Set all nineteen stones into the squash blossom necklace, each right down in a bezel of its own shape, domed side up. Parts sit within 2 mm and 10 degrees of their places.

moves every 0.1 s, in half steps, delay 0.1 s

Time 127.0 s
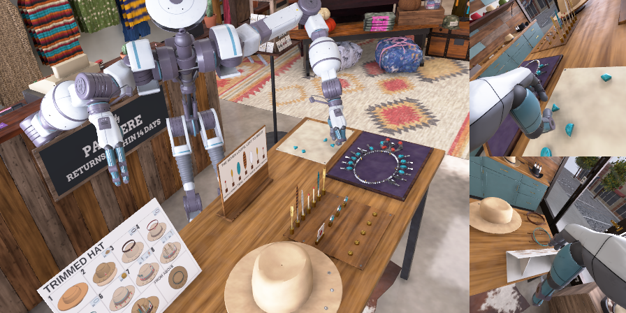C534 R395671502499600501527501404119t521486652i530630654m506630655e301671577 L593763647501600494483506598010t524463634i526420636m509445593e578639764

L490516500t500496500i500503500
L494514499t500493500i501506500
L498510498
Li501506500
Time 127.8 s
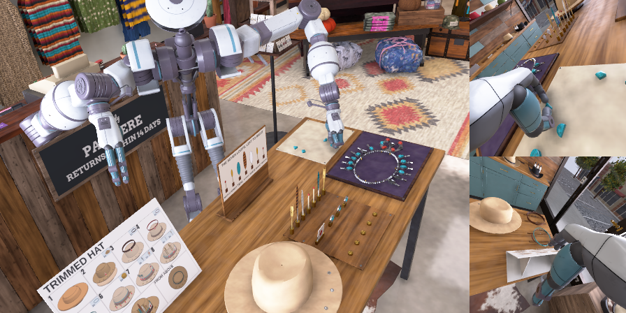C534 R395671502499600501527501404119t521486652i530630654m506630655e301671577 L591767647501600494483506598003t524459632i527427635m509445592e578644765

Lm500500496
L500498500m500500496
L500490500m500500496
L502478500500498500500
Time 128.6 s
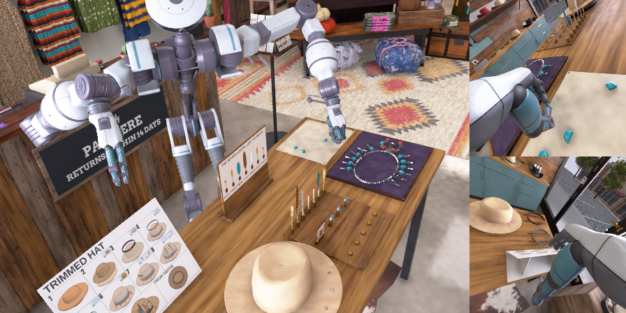C534 R395671502499600501527501404119t521486652i530630654m506630655e301671577 L593759645501600494470506595003t524459633i527428635m509445585e575645770

L545490473500436498500e510556490
L548496469500432498500e519562478
L550496468498430498500
L547500471498430498500
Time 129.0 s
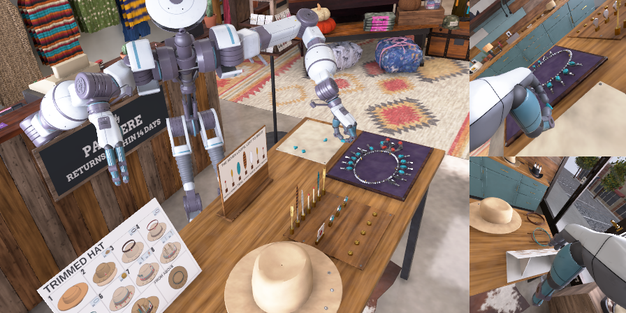C534 R395671502499600501527501404119t521486652i530630654m506630655e301671577 L603757640503600495431506572003t524459633i527428635m509445585e576657769

L547500471501430496500
L548502469503430497500
L548504468502430498500
L546508469502432498500
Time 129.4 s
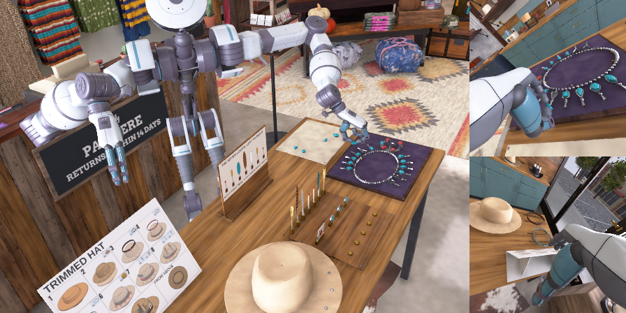C534 R395671502499600501527501404119t521486652i530630654m506630655e301671577 L613757634505600497405506529003t524459633i527428635m509445585e585663755

L538506476502444498500
L527502481502458498500
L514500491504476499500
hold
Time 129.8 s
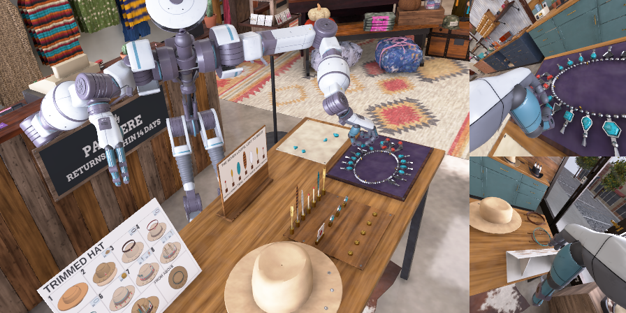C534 R395671502499600501527501404119t521486652i530630654m506630655e301671577 L620758630506600500400506493003t524459633i527428635m509445585e593662737

L500502500502498498500
hold
hold
L502510492497500503500
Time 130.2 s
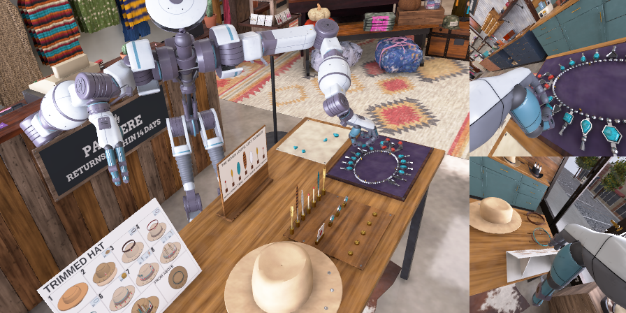C534 R395671502499600501527501404119t521486652i530630654m506630655e301671577 L621758630507600501401507491003t524459633i527428635m509445585e594662734

L503518484495498505500
L503520486495498505500
L502516492
L501512496498500502500
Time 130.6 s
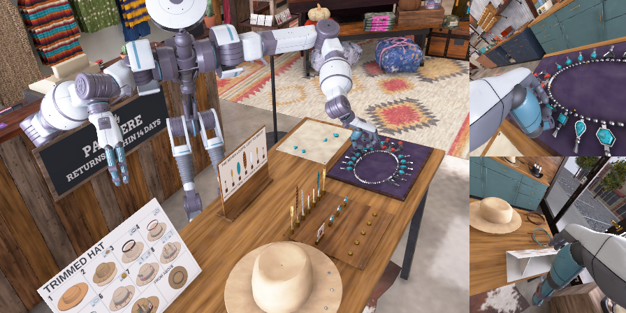C534 R395671502499600501527501404119t521486652i530630654m506630655e301671577 L621762627504600498401503490003t524459633i527428635m509445585e595662732

L498508498
L500506500
L500506500
hold
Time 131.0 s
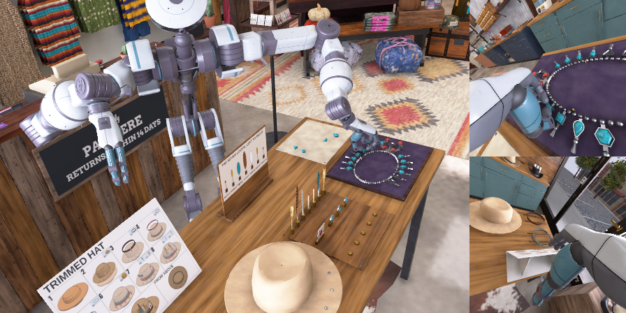C534 R395671502499600501527501404119t521486652i530630654m506630655e301671577 L621763627503600498401503490003t524459633i527428635m509445585e595662731

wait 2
Lt500499500i500501500
L500498500t499500500i500501500
Lt500501500i500499500
hold
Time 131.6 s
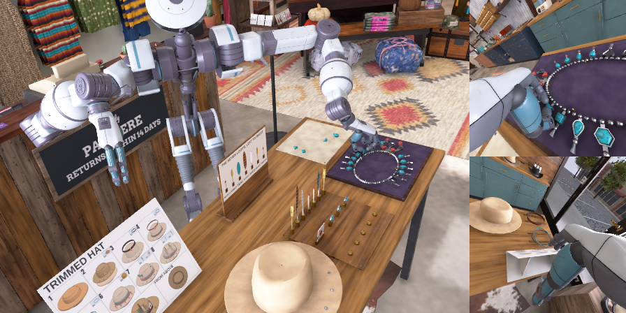C534 R395671502499600501527501404119t521486652i530630654m506630655e301671577 L621764627503600498401503490003t524459633i527428635m509445585e595662731

L500498500t501502500i500498500
L500494500i499496500m500500504
L500488500t500500501m500500506
L497480503500502500500m500500506e492508517
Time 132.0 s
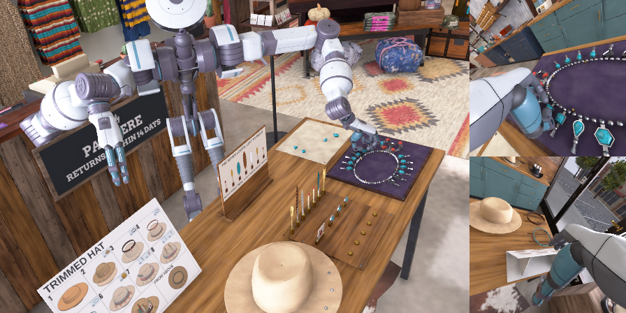C534 R395671502499600501527501404119t521486652i530630654m506630655e301671577 L621763627503600498401503490005t524461633i527425635m509445585e595662731

L484474517500508500500i500499500m499500504
L468474536500518502500
L446484562502530502500m500500502
L427494582502540502500e443508623
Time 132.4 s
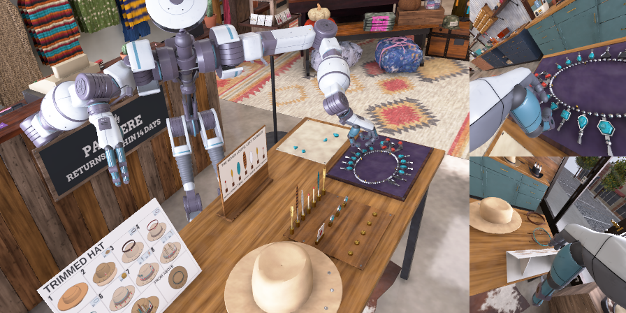C534 R395671502499600501527501404119t521486652i530630654m506630655e301672577 L618758630503600498400503496006t524461634i526423635m508446592e592663739

L417498590502544500500e429502636
L416502592502546502500e418496633
L417510590503546503500e416482623
L420516587503544503500e415474608
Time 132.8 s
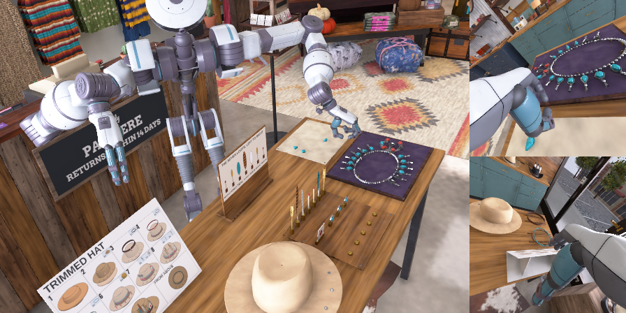C534 R395671502499600501527501404119t521486652i530630654m506630655e301672577 L601757648502600499404502526006t524461634i526423635m509446593e579664765

L434522569502536502500e432472579
L454528549502526502500e454478551
L476518524500514502500
L494508509
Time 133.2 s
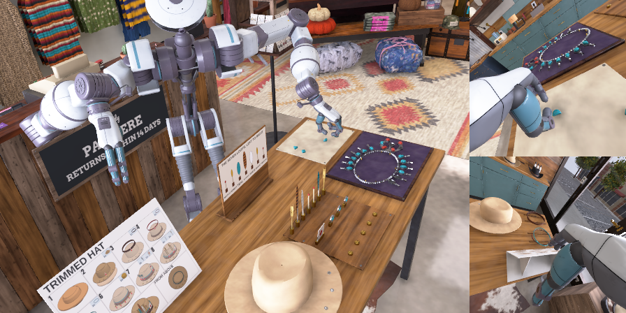C534 R394671502499600501527501404119t521486652i530630654m506630655e301671577 L587761662501600500414501550006t524461634i526423635m509446593e565659782

L500502500
hold
L498502500
L497508495
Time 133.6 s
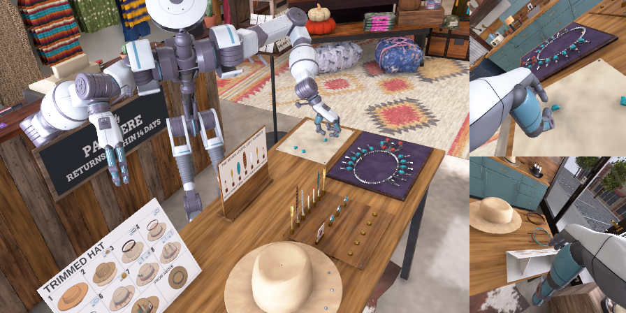C534 R395671502499600501527501404119t521486652i530630654m506630655e301671577 L586762663501600500415500552006t524461634i526423635m509446593e563658783

L494514489
L495518487
L496518491t500498499i500502500
L497516495t500495499i500505500
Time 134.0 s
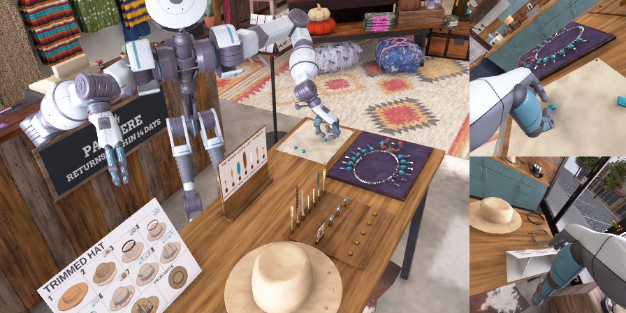C534 R395671502499600501527501404119t521486652i530630654m506630655e301671577 L585765662500600500415500552006t524461634i526423635m509446593e566660780

L500510498t500495500
L500504500i500505500
Lt500497500i500505500
Lt500502500i500501500
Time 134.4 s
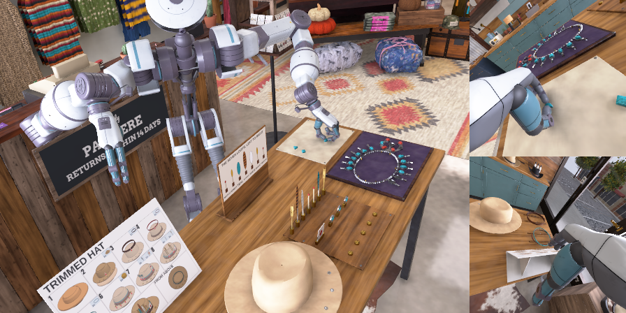C534 R395671502499600501527501404119t521486652i530630654m506630655e301671577 L585767661500600500415500552000t524456633i527428636m509446593e567661779

Lt500500499i500501499m500500498
Lt501499498m500501496
Lt501497499i501503499
L500498500m500500496
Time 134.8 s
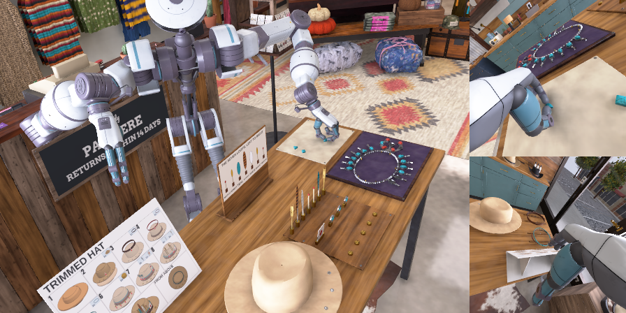C534 R395671502499600501527501404119t521486652i530630654m506630655e301671577 L585767661500600500415500552000t524456633i527429635m509446591e567661779

L500488500m500500496
L504476499i500502499
L524458491t500498499m500499497e494488507
L549448480e502486498
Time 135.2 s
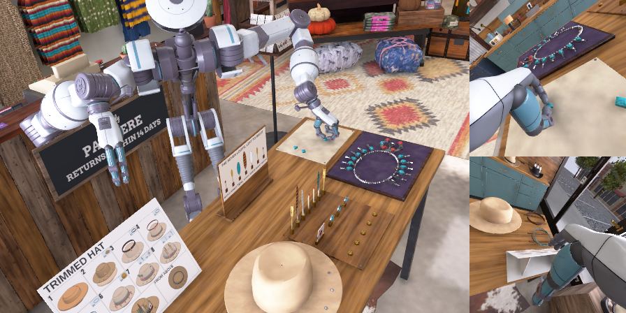C534 R395671502499600501527501404119t521486652i530630654m506630655e301671577 L585764661500600500415500552000t524456633i528430635m509446586e566660780

L583464465500502500500e522490476
L611486453500504500500e538498455
L626500448500504500500e547500445
L628500446e548500441
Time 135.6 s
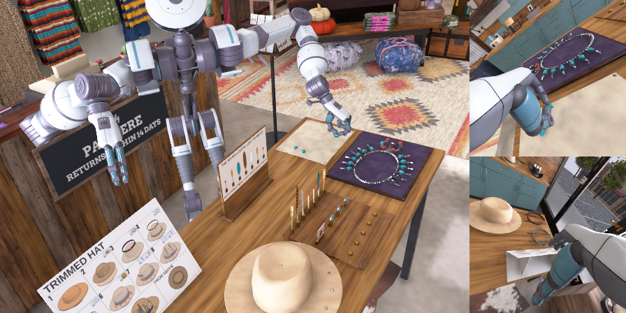C534 R394671502499600501527501404119t521486652i530630654m506630655e301672577 L601757655500600500415500553000t524456633i527430635m509445584e570658776

L626498448500502498500e546504438
L624498449500504498500
L624498447
L626500448498502498500
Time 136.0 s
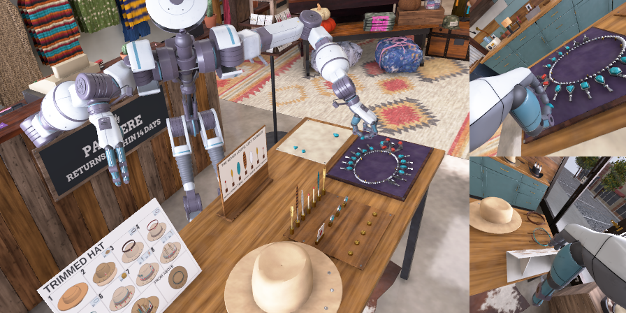C534 R395671502499600501527501404119t521486652i530630654m506630655e301672577 L628757644500600501417499555000t524456633i527430635m509445584e581658762

L628502448498502498500
L623504451498504498500
L599504460
L567504474
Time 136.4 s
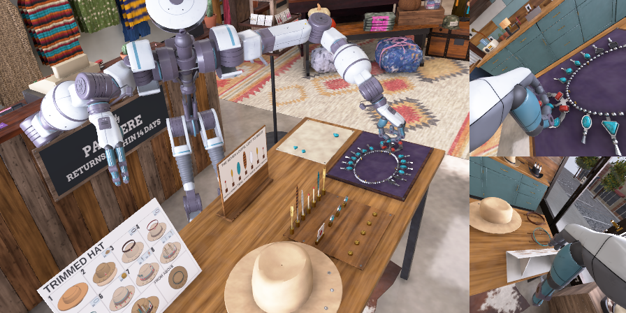C534 R395671502499600501527501404119t521486652i530630654m506630655e301672577 L654758633499600500418499557000t524456633i527430635m509445584e590658745

L536502487
hold
hold
hold
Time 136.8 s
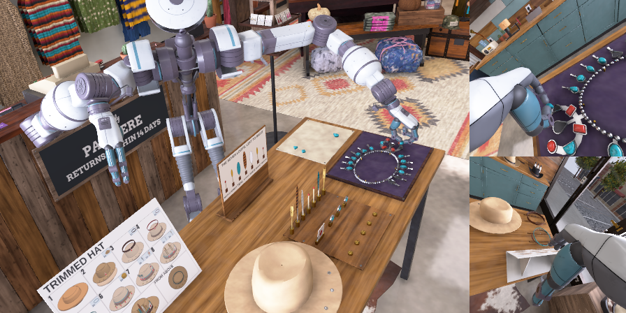C534 R395671502499600501527501404119t521486652i530630654m506630655e301672577 L664758629500600500418500558000t524456633i527430635m509445584e593659739

L495510495498502500500
L490518490496502499500
L492520490496502499500
L495514495
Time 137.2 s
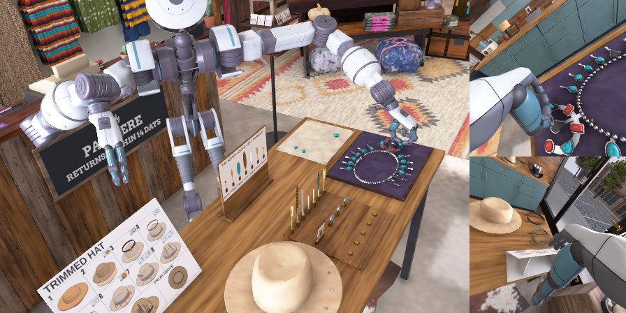C534 R395671502499600501527501404119t521486652i530630654m506630655e301672577 L662760628501600498419502558000t524456633i527430635m509445584e593659738

L498512498498500502500
L498510500
L500508500
L500506500
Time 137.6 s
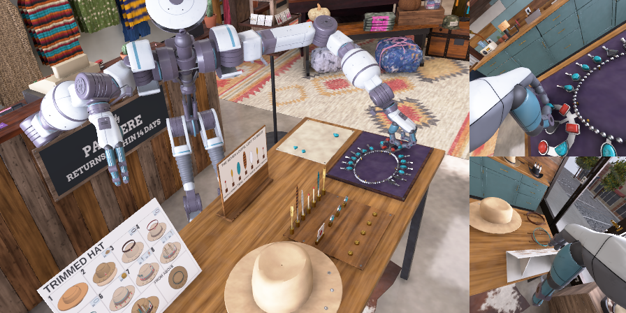C534 R395671502499600501527501404119t521486652i530630654m506630655e301672577 L662763627500600497419502558000t524456633i527430635m509445584e593659737

L500506500
hold
hold
hold
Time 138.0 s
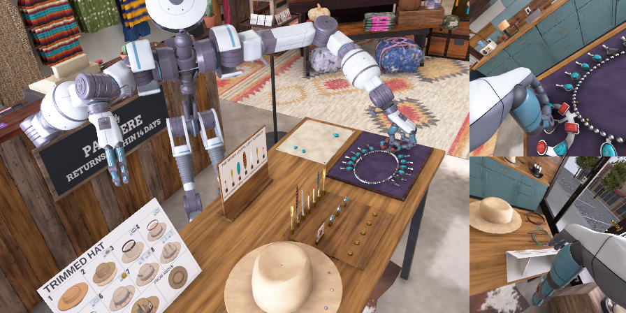C534 R395671502499600501527501404119t521486652i530630654m506630655e301672577 L662764627500600497419502558000t524456633i527430635m509445584e593659737

L500500500t500499500i500501500
L500498500t499500500i500501500
Lt500501500i500499500
hold
L500498500t501502500i500498500
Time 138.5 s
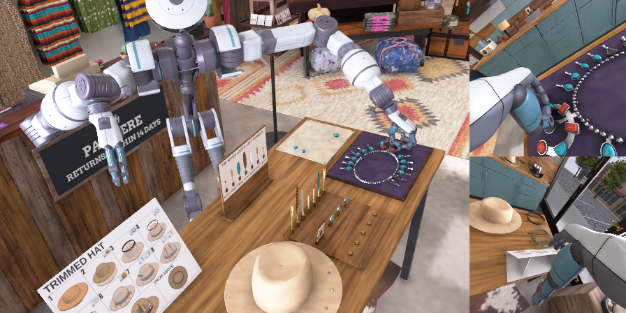C534 R395671502499600501527501404119t521486652i530630654m506630655e301672577 L662763627500600497419502558000t524456633i527429635m509445584e593659737

L500494500t500502500i499496500m500500504
L500486500m500501506e498504510
L498480502500502500500i500498500m500501506e495502515
L486474509500512500500t500503500i500496500m500500504e490500528
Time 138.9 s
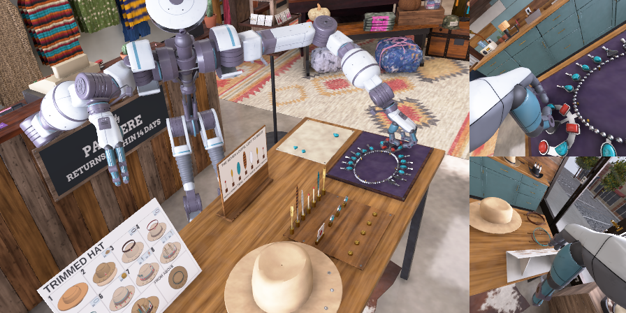C534 R395671502499600501527501404119t521486652i530630654m506630655e301672577 L662762627500600497419502558002t524458633i527425635m509446589e593659738

L469474520500526500500t500507500i499493500m500500503
L450484534502540500500t500506500i499494500
L435496543502552500500
L433500545500556500500
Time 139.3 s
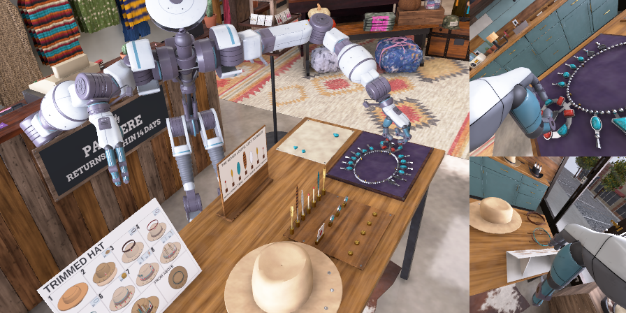C534 R395671502499600501527501404119t521486652i530630654m506630655e301671577 L654757632500600498433502575011t524464633i526419635m509446593e590658746

L435500543500554500500
L436500541502554502500
L431502542502556502500
L429502544502558502500
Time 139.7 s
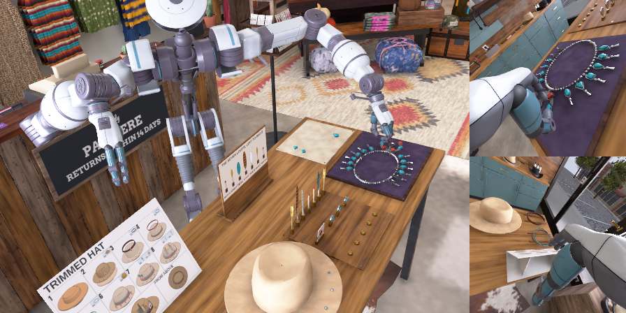C534 R395671502499600501527501404119t521486652i530630654m506630655e301671577 L640757641500600498468502595012t524465633i526419635m509446593e584656756

L424500549502562502500
L419500550501568504500
L417500553501570504500
L415502553502570502500
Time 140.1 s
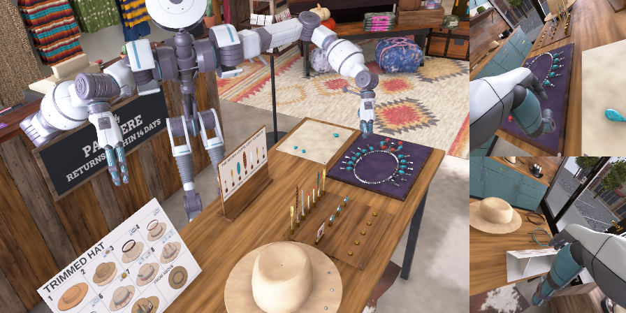C534 R395671502499600501527501404119t521486652i530630654m506630655e301671577 L624757651500600499513501599012t524465633i526419635m509446593e578660765

L415508553502568502500
L417516551502568502500e489516514
L429522544502558502500
L448524534502544502500
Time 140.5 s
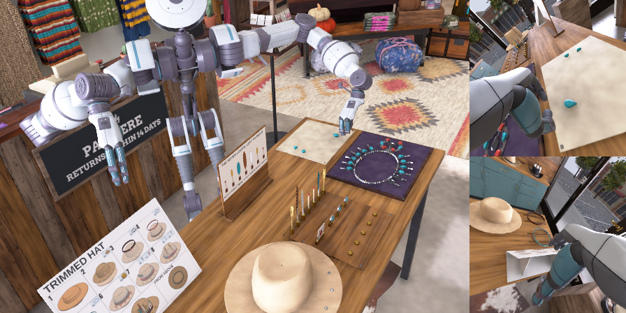C534 R395671502499600501527501404119t521486652i530630654m506630655e301671577 L606759662501600498558501582012t524465633i526419635m509446593e574663771

L469518520503526503500
hold
hold
hold
